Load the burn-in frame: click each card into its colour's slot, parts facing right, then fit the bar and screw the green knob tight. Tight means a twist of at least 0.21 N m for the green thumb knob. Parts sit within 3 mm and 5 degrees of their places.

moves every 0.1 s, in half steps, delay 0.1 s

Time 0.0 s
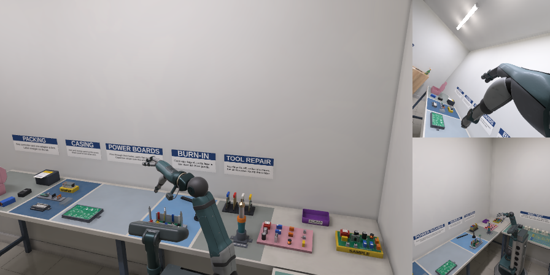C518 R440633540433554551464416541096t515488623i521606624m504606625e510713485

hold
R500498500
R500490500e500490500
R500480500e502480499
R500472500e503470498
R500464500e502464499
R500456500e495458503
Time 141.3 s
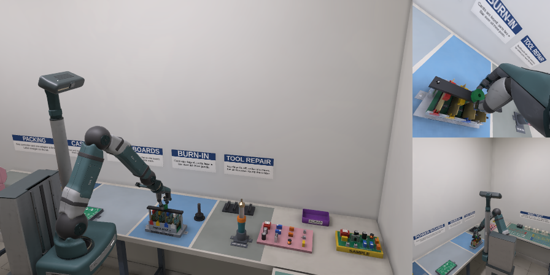C518 R440710620500600500560500580015t508524624i517563626m507544569e390594546

Rt501497500i501503500
Rt492499500i508501500
Rt485503500i514496500
Rt484507500i515493500
Rt490509500i509492499
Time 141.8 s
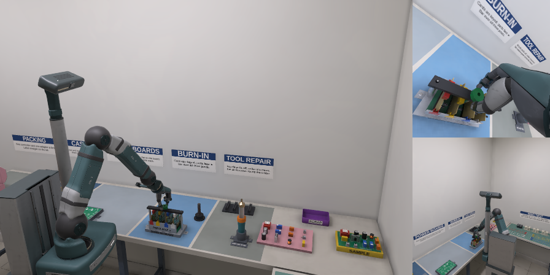C518 R440710620500600500560500580021t508520624i523568627m507545569e390594546

Rt500512500i500489498
Rt509515499i493485496
Rt512516498i491483495
Rt514511499i493487496
Ri493487495
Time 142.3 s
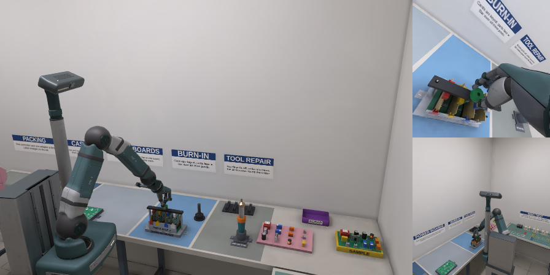C518 R440710620500600500560500580006t501530625i530558626m507545569e390594546

Rt514511498i492487494
Rt515512497i492487494
Rt516512496i492487494
Rt518513496i493487494
Ri494486495
Rt519515497i495486495
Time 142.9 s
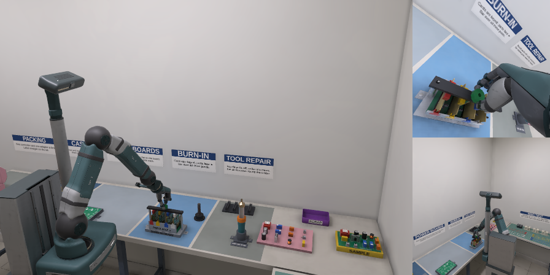C518 R440711620500600500560500580010t501527623i523560626m507545569e390594546

hold
Rt515496501i495504500
Rt515494501i497507500
Rt513495501
Rt498497500i505503500
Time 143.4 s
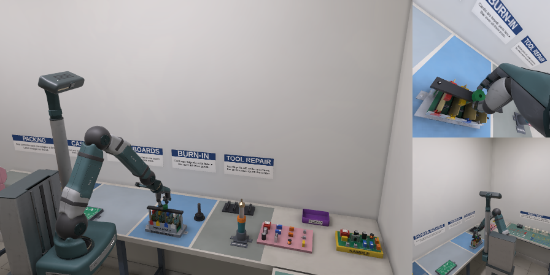C518 R439710621500600500559500581017t509523624i516564626m507545569e390594546

Rt488501500i512498500
Rt483506500i515494500
Rt487508500i512492500
Rt496510500i504491499
Rt506514499i495487497
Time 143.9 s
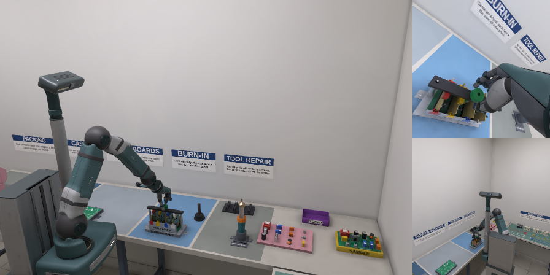C518 R440710620500600500560500580015t500524624i531563626m507545569e390594546

Rt511517498i491483495
Rt514511500i492486496
Rt514511499
Ri493487495
Rt514512498i493487494
Rt514512497i492487494
